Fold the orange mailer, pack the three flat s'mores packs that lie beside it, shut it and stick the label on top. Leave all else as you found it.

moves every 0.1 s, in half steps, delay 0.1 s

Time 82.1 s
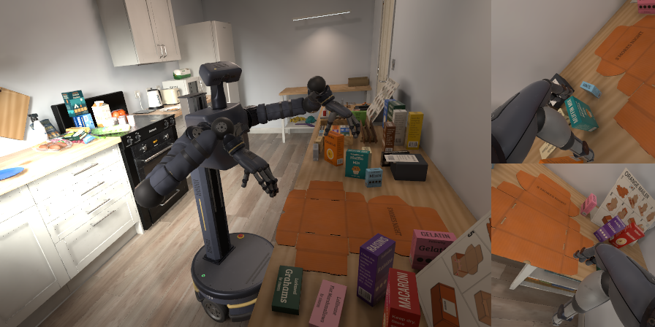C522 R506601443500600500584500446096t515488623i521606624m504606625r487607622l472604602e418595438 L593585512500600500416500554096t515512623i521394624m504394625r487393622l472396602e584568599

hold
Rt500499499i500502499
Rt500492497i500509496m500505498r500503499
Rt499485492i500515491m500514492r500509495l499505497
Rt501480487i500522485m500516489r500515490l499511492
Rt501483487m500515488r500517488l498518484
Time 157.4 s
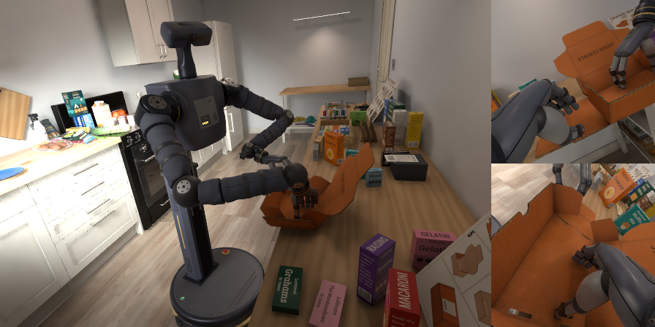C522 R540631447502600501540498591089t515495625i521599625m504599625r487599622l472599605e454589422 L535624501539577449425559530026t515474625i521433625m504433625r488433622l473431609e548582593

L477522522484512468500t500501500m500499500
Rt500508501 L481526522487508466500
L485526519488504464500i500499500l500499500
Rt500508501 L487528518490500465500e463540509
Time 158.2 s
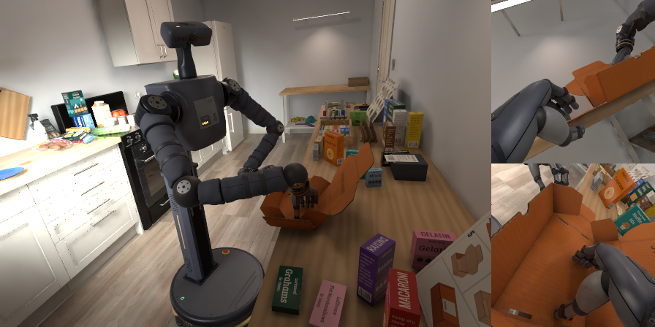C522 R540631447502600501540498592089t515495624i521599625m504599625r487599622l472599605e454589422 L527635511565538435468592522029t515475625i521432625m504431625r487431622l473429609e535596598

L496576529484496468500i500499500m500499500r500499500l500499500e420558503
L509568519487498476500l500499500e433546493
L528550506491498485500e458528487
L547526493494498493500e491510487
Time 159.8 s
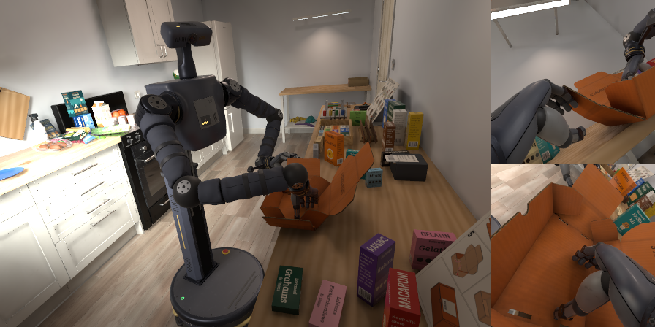C522 R540631447502600501540498591089t515494624i521599625m504599625r487599622l472599605e454589422 L544619510558536427478593528036t515478625i521428625m504426625r487427622l473425609e537584615

L503458440524518515500t500503500i500494500m500498500r500497500l500497500
Rm500499501 L500468438521520512500t500504500i500493500m500496500r500496500l500496500
L500480438516522509500
L499492440508524506500t500505500i500493500m500496500r500496500l500496500
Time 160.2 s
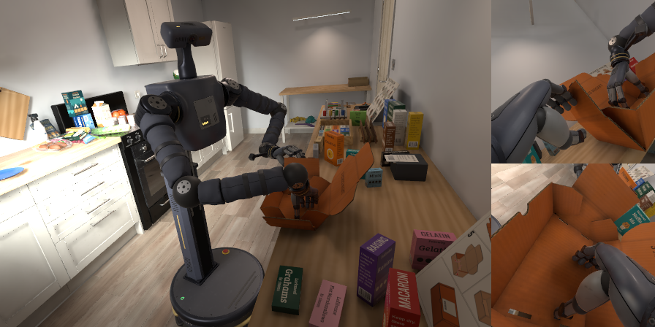C522 R540631447502600501540498591089t515495625i521599625m504599625r487599622l472599605e454589422 L544610496542555427473584548045t515482625i521422625m504423626r487423622l472421609e542576614

Rt500508501 L501502445504524502500e521492468
L501506454505522503500t500504500i500495500m500497500r500497500l500497500
L505508465512522503500i500496500r500498500l500498500
L507508475518522504500
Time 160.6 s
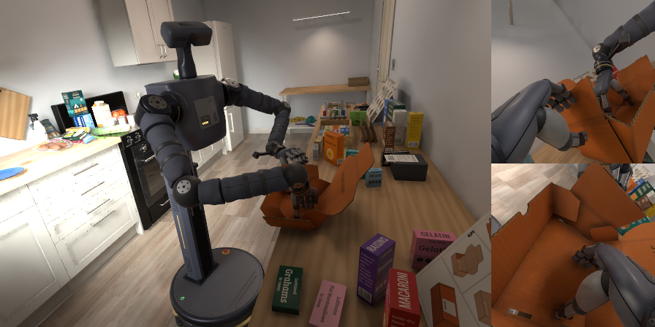C522 R540631447502600501540498591089t515495624i521599625m504599625r487599622l472599605e454589422 L543610486528559424480581556054t515487625i521417625m504420626r487419622l472417609e547574608

L509508480525522507500m500499500r500499500l500499500
L510508483530522507500i501499500
Rt500507501 L510508483530522507500i501501501
L510508483531522505500i501503501
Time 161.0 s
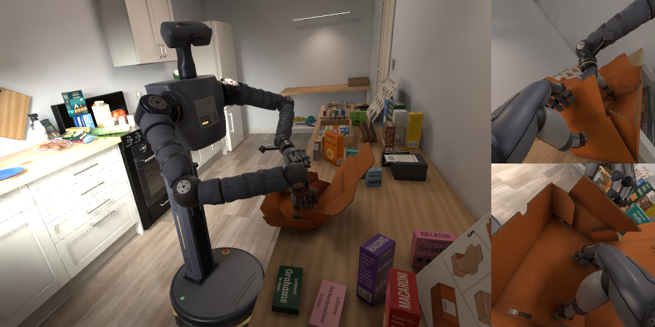C522 R540631447502600501540498591089t515495624i521599625m504599625r487599622l472599605e454589422 L543612482513573433488568572057t515488625i521414625m504419626r487418622l472416609e551567606

L510510483531522503500i500504500
L512510483532522502500i500505500
L512510483530520501500i500503500
L512510488526516501500t500498500i500501500
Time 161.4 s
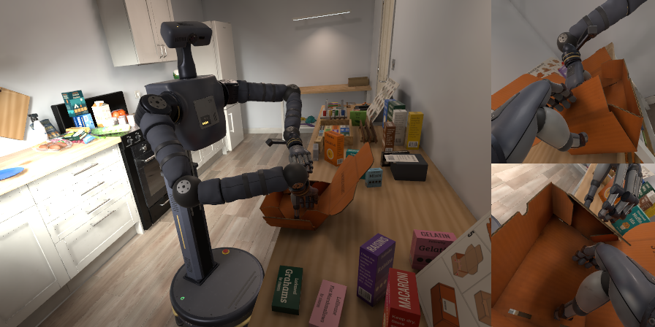C522 R540631447502600501540498591089t515495624i521599625m504599625r487599622l472599605e454589422 L544613480502585447498553585057t515488625i521414625m504418626r487418622l472416609e559552597

L510508492519510502500t501494499i499503500m500502499
Lt501491499i499504500
Lt500502500i499504500m500501500
L505506498502500501500i500505500
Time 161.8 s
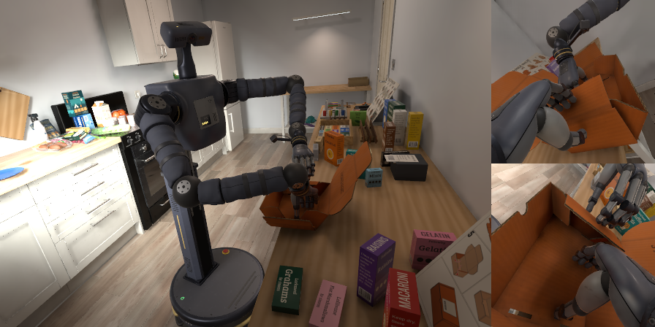C522 R540631447502600501540498591089t515495624i521599625m504599625r487599622l472599605e455589422 L545614479498591459505541591049t516482624i521415625m504420625r487418622l472416609e562541589

Rt500508501 L503506497i500505500
Li500505500m500499500
Li499506500
Lm500498500
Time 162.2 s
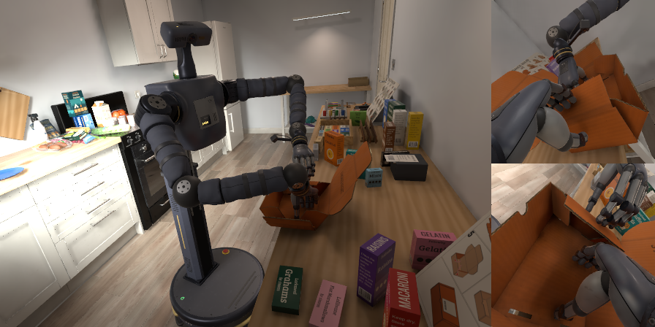C522 R540631447502600501540498591089t515495624i521599625m504599625r487599622l472599605e454589422 L545614479497591459506541591055t515488624i521416626m504419625r487418622l472416609e562541588

Rt501508502 L500506500498498499500m500499500
L498504504487490500500i500506499
Rt501509502 L494500508476482500500
L494498513470478499500e471590564
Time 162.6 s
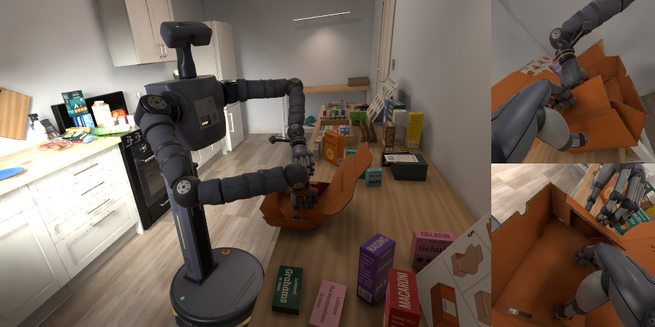C522 R540631447502600501540498592089t515495625i521599625m504599625r487599622l472599605e455589422 L545614480499588453502547588054t515488625i520420625m504418625r487418622l472416609e561545591

L493496515470478499500e464588560
L493494519472476498500
Rt500508501 L495490526475472497500t500499500i501500501r500501500l500501500
L494482537479468497500i501499501m500501500
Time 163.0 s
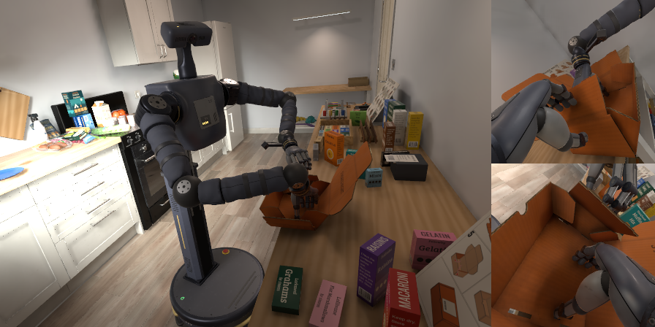C522 R540631447502600501540498592089t515495625i521599625m504599625r487599622l472599605e455589422 L543612483510577437489564576053t515488625i521422625m504418625r487418622l472416609e554562604

L496478547484468497500
L503484550492476498500i500498500
Rt500507502i500501501m500500502r500501500l500501500 L511492549498486499500m500501500
R496522498 L517498550504494502500i500498500
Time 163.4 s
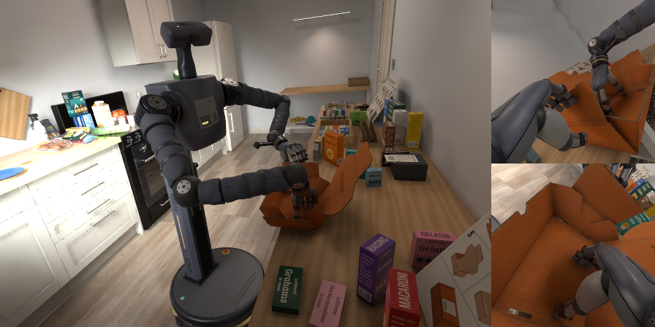C522 R540631447502600501540498592089t515495624i521599625m504599625r487599622l472599605e455589422 L543608493524571434476571567052t515487625i521421625m504419625r487419622l472417609e548566614

R496518498t501504501i500503500m500503501r500504500l500502499 L520502549505500503500i500499500
R496502498i500503500m500505501l500503499 L518502548505500503500e480466544
R496482498t501503500m500506500 L513500543503498499500t500499500i500501500r500501500l500501500e481472537
R498456499501504503500t501501500m501505500 L503490528494492495500m500501500e485490524
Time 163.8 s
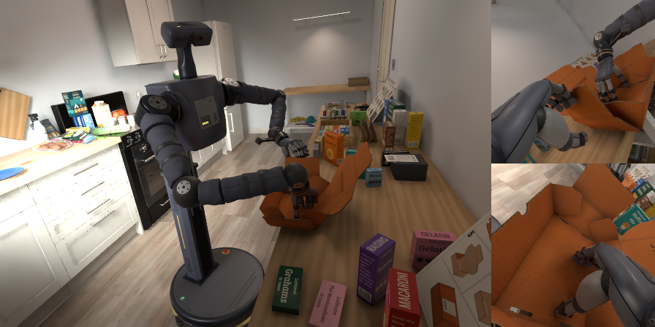C522 R539630446501600501540498592090t515498625i521603625m504602627r487603622l472601604e454589422 L546608504524573436474568568052t515487624i521420625m504419625r487419622l472417609e543560624

R499438497499510502500t500494499i500501500m500502499r501502499l500501499 L489480515485488489500m500500501r500501500l500501500e490508507
R499452493498520504500t499492499m500500499 L474476504480486486500t500495500i500503500m500502500
R497476488498532508500t499492498i500501499m500500499r500502500l500501500 L460476495476488489500t500499500i500501500m500501500r500502500l500502500
R497488488500538509500l500499501 L444484479477494498500t500495500i500503500m500502500
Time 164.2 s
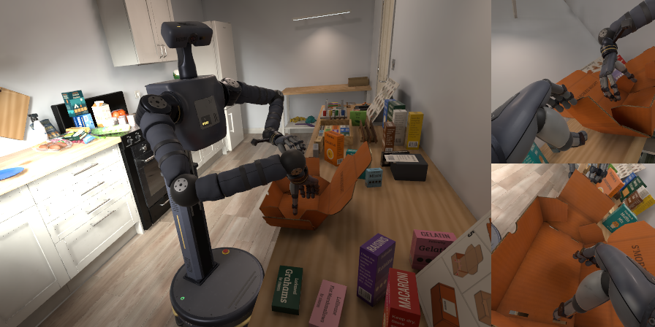C522 R539620446499600501550500587096t515492624i521604625m504605625r488605621l472602603e454586419 L543603507535563431474577558048t515484625i521422625m504420625r487420622l472418609e541561626

R499488488501538507500t500497499i500502499m500501500r500501500l500500501 L429494463479502508500t501491499i500505500m500503500r500503500l500503500
R498488490499536506500m500501500l500501499e482494487 L427508444480506511500t500499500i500501500
R498488490499536506500i500506498m500502500r500502500l500503499 L432518432480506511500t500497500i500503500r500503500l500502500
R499488488502538505500t500499500 L437526421478504510500t499503500i500499500m500502500e497590406
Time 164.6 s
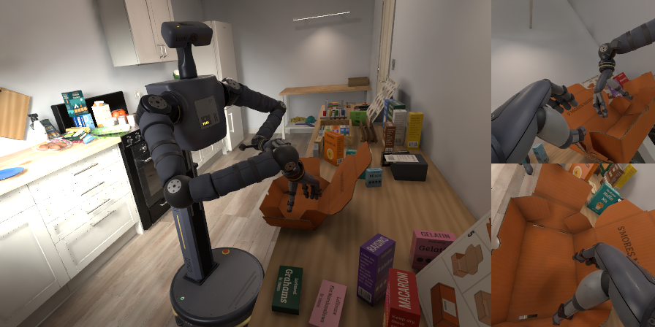C522 R538618443493600501572504569096t515488623i521601626m504605625r488606621l473601604e450585417 L529602497532553421471585545040t515479624i521425625m504423625r487423622l472421609e542574618

R499490488502538505500t500498499m500502499r500502499l499504498 L440530415476504509500t500501500i500501500m500501500r500503500l500503500e487588399
R499488488500538504500 L443532414477502507500t500496500i500502500m500502500e476582399
R497488488500538504500t500498499i500503498m500502499r500501499l500502499 L446532416480498504500t500498500m500503500r500503500e464576402
R497488488501538503500 L451534416485490495500t500495499i500503499l500502500e450574398
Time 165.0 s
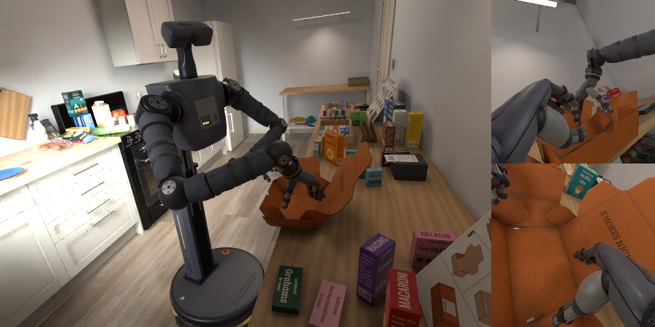C522 R538615441491599504587506549096t515487623i521605625m504607625r488608621l472606601e447585415 L518607481528542413467589532040t515480624i521426625m504425625r487425622l472424609e539593597

R497488488501538503500t500498499i500505498m500502499r500502499l500501499 L457534416488482488500t500499500i500502500m500503500r500502500l500502500e437570397
R498488486501538503500l500501499 L465532422494474484500t500497500i500502500m500501500e430560402
R497488483501538503500t500498499m500502499r500502499l500503498 L473530430498470479500t500500501m500502500r500502500l500502500e428548408
R496488485499538502500l499504498 L478528437499468478500t500497500i500502500e427536414
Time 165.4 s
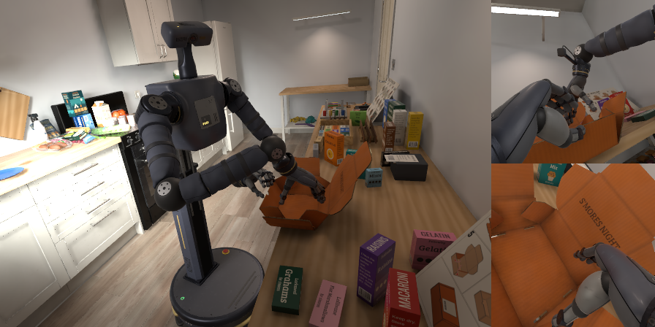C522 R537612438490599508598508519096t515485621i521607624m504610623r487610620l472605602e444585415 L509615461544530416471594519032t515476624i521429625m504428625r487428622l472426609e526608575

R496486485499538502500t500498499i500506497r500502499 L481526445500470480500t500501500i500501500e430526422
R499486484499538502500l500501499 L488516464501480487500m500501500
R499488484500538500500t500498499i500505497m500502499r500502499l500502499 L494508484501490494500
R498488486500536500500 L499502497
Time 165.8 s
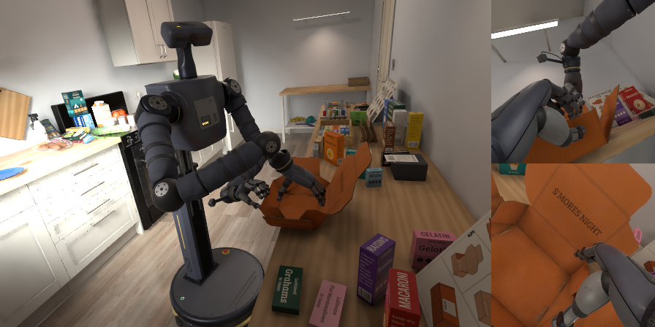C522 R537610434492599511599509490096t515483620i521609623m504611623r487612619l472609599e443586414 L506619451562523425481597514031t515476624i521430625m504430625r487429622l472427609e513613559

R498490486502536501500 L500500500
R499492488500528500500i500504498
R499496493500518500500
R499498497
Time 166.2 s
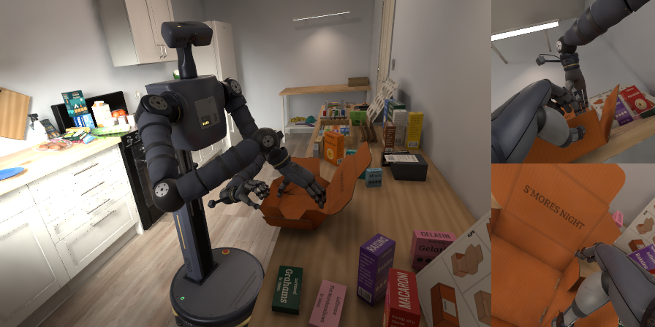C522 R537607431495599513594509467096t515482620i521609623m504613622r487613618l472610598e443586415 L506619451563523426481597514031t515477624i521430625m504430625r487429622l472427609e512614558

R500500500500502500500
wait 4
R497498501 L497500501
R497498503 L497498501
R497498503 L497498501
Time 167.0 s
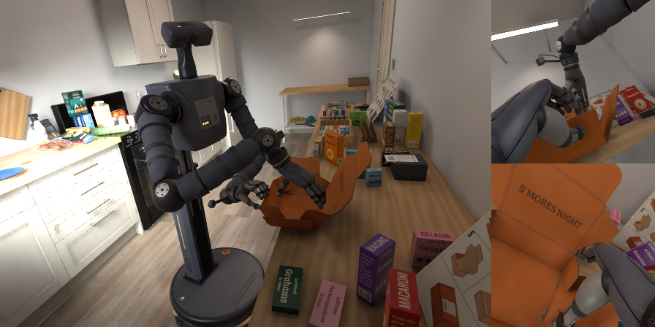C522 R536607431495599513593509465096t515482620i521609623m504613622r487613618l472610598e443586415 L506619451563523426481597514031t515477624i521430625m504430625r487429622l472427609e512614558

hold
hold
R507516499503502508500
R513528500507502514500
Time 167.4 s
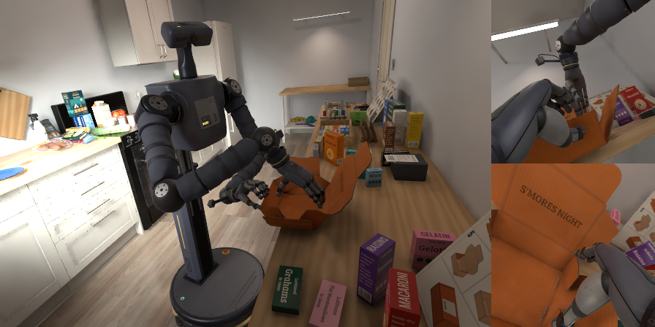C522 R536607432496599513593509465096t515482620i521609623m504613622r487613618l472610598e442586415 L505619451563523426481597514031t515477624i521430625m504430625r487429622l472427609e512614558

R508526502504502511500
R495516502
R482508505499500497500
R476506509499498497500
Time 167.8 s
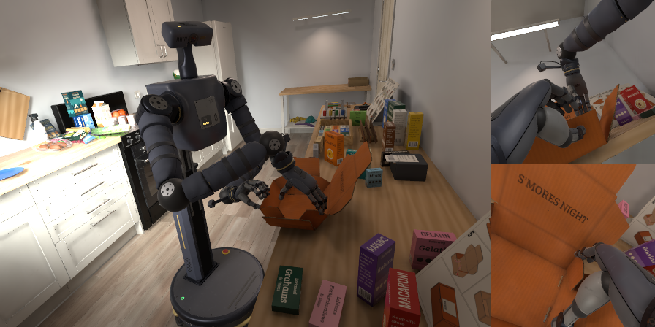C522 R537612432489598516592516464096t515482620i521609623m504614622r487613618l472610598e445587416 L506619451563523426481597514031t515477624i521430625m504430625r487429622l472427609e512614558

R475508511499498497500m500497501
R476510509499498497500
R476512509499498497500m500494502 L510494498502496501500
R476512509500496500500 L515488496505492504500
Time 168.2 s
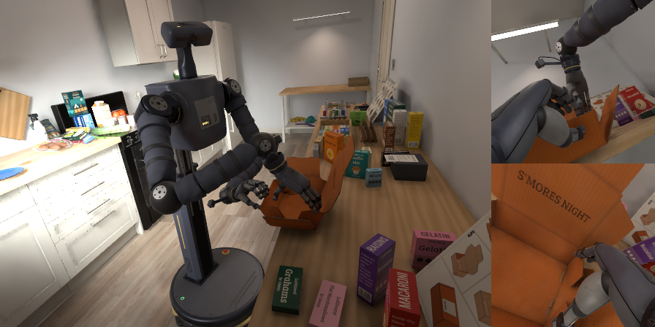C522 R533612433493599514593512465096t515482620i521609623m504616621r487613618l472610598e439588415 L505619451563523426481597514031t515477624i521430625m504430625r487429622l472427609e512614558

R477514512m500493503 L523482493506488507500
R480516511503496503500m500493503 L530480492505484509500
L531482490503484508500
R495514502m500494502 L529488489504486506500
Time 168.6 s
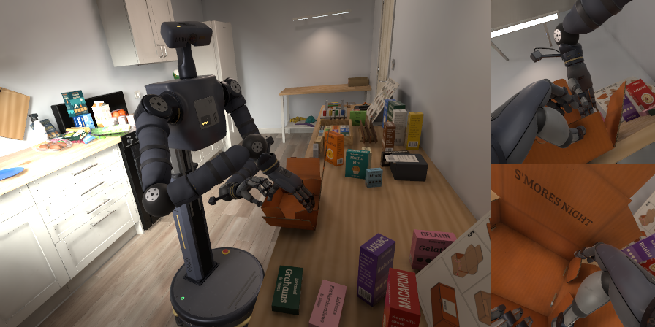C522 R528613435496599512594508467096t515482620i521609623m504613622r487613618l472610598e434589415 L510616450568528432475596515032t515477624i521430625m504430625r487429622l472427609e511614557

L527492490505488504500t499499500
Rm500497501 L521496492503492503500t499498500
R497516501500500500500 L513498495501496503500
R495520502497500492500m500499502 Lt500497500
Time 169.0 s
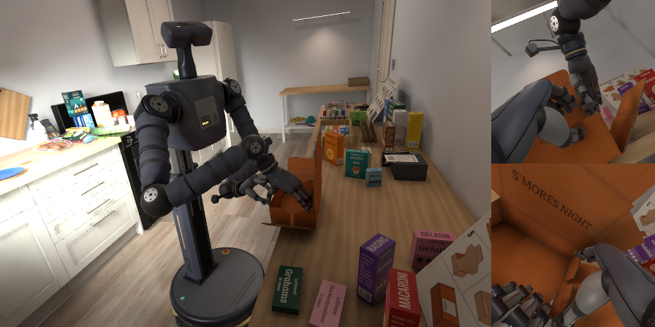C522 R528613435496599513594508468096t515482620i521609623m504610622r487613618l472610598e434589415 L515614449572533439470594516033t515479625i521430625m504430625r487429622l472427609e509614555

R495524502496500485500 Lt500497500
R496526500494500484500m499500501
R496526500495500487500 L496504500499504497500t500497499
R497522501498500490500 L488506508497508497500t501499499i500499500m500499500r500499500
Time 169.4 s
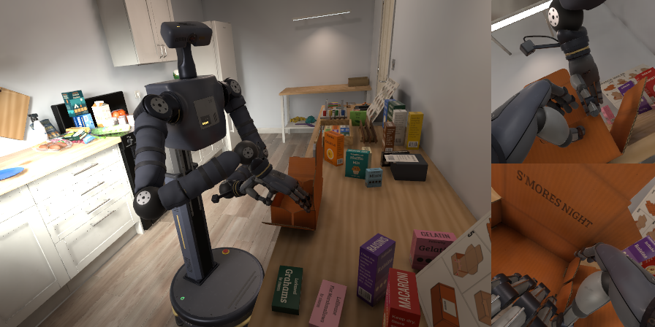C522 R527615435509599508594494467096t515482620i521609623m504610623r487613618l472610598e427592416 L516614449572533439470594516031t514476625i521430625m504430625r487429622l472427609e509614555

Rm499500501 L489504528499518497500
R500514500 L498498552503526499500t500503500i500498500m500498500r500498500l501498500e557488568
L520490577509530504500t500503501e582472599
R502512501502500505500 L536484594512532508500t500504501i500497500m500498500r500498500l500497500e589456622
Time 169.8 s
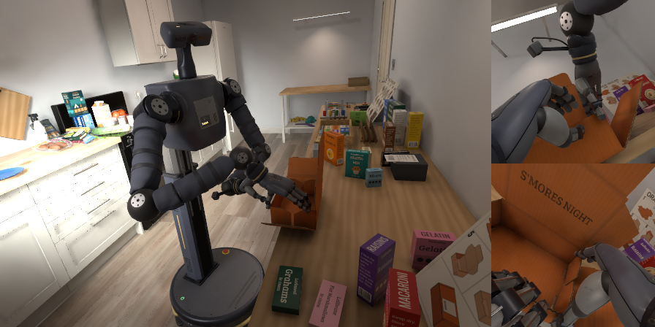C522 R527616435515599506594487468096t515481620i521609623m504614622r487613618l472610598e423593416 L513614455565532431474595519031t515476624i521429625m504429625r487428622l472427609e515613563

L542480601514530508500e584440633
Rm500495502 L541480602514526508500t500503500i500497500m500497500r500497500l500498500e572426630
Rm501495502 L541480602513520510500m500498500e555418624
Rm501494502 L542478601510516511500t500503500i500498500m500497500r500497500l500498500e539412621
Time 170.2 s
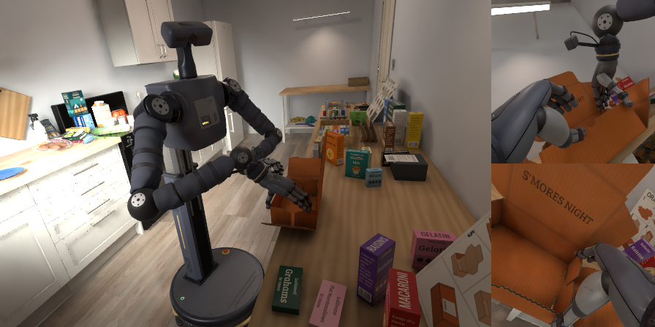C522 R527616435515599505594487468096t515481620i521609623m503615622r487613618l472610598e422593416 L520610476546543422474590534038t515479625i521426625m504427625r487426622l472424609e533601590

Rt501502500 L542478601507512510500l500498500e524408616
R500512500m501493502 L545478600506506507500t500503500i500498500m500498500r500498500l500497500e509406610
L549480595e496406599
Rm500493502 L556484589504498502500t500503500i500497500m500498500r500498500l500498500e486408588
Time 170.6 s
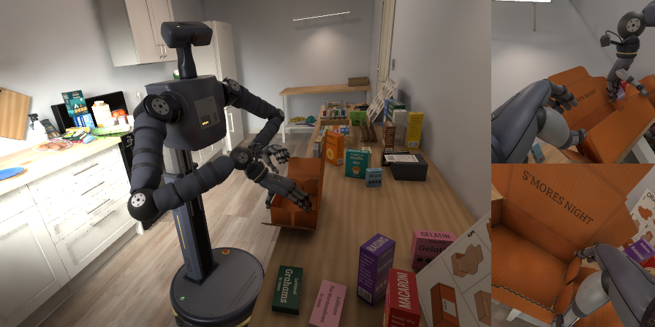C522 R527616435515599505594487468096t515482619i521609623m504614622r487613618l472610598e423593416 L528606498536551422471586542043t515482625i521424625m504424625r487423622l472421609e539581616

Rm500493502 L567498579507492499500i500498500e483420571
L573512566515490496500i500498500m500498500r500498500l500498500e485430552
L565528545524498500500
L548536524532506508500t500501500i500499500m500498500r500498500
